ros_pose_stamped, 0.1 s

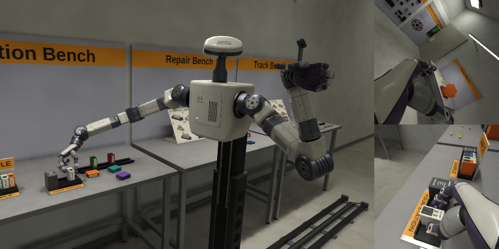R 553 -556 83, 9 55 -83, 99 -15 1, 36, tips 15 21 124, 24 72 126, 6 72 125, -10 40 66, -21 39 59. L 432 527 655, 100 -5 7, -5 -100 1, 96, tips 15 12 123, 21 -106 124, 4 -106 125, -13 -107 122, -28 -104 102. Camera 1144 797 654, -72 -66 -22, -68 73 4
right_pose: {position: {x: 0.5530, y: -0.5562, z: 0.0829}, orientation: {x: -0.724, y: -0.624, z: -0.226, w: 0.188}}
right_gripper: {position: 0.0356}
right_thumb: {thumb_x: 0.0149, thumb_y: 0.0214, thumb_z: 0.1242}
right_index: {index_x: 0.0238, index_y: 0.0718, index_z: 0.1255}
right_middle: {middle_x: 0.0063, middle_y: 0.0721, middle_z: 0.1254}
right_ring: {ring_x: -0.0097, ring_y: 0.0399, ring_z: 0.0660}
right_little: {little_x: -0.0211, little_y: 0.0387, little_z: 0.0591}
left_pose: {position: {x: 0.4316, y: 0.5274, z: 0.6549}, orientation: {x: 0.680, y: -0.013, z: 0.733, w: 0.020}}
left_gripper: {position: 0.0960}
left_thumb: {thumb_x: 0.0150, thumb_y: 0.0120, thumb_z: 0.1231}
left_index: {index_x: 0.0211, index_y: -0.1056, index_z: 0.1242}
left_middle: {middle_x: 0.0040, middle_y: -0.1062, middle_z: 0.1253}
left_ring: {ring_x: -0.0126, ring_y: -0.1069, ring_z: 0.1215}
left_little: {little_x: -0.0281, little_y: -0.1044, little_z: 0.1022}

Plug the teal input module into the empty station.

right_pose: {position: {x: 0.5481, y: -0.5622, z: 0.1116}, orientation: {x: -0.693, y: -0.669, z: -0.220, w: 0.155}}
right_gripper: {position: 0.0385}
right_thumb: {thumb_x: 0.0148, thumb_y: 0.0183, thumb_z: 0.1242}
right_index: {index_x: 0.0238, index_y: 0.0747, index_z: 0.1256}
right_middle: {middle_x: 0.0063, middle_y: 0.0751, middle_z: 0.1254}
right_ring: {ring_x: -0.0099, ring_y: 0.0402, ring_z: 0.0655}
right_little: {little_x: -0.0209, little_y: 0.0389, little_z: 0.0587}
left_pose: {position: {x: 0.4311, y: 0.5276, z: 0.6550}, orientation: {x: 0.680, y: -0.013, z: 0.733, w: 0.020}}
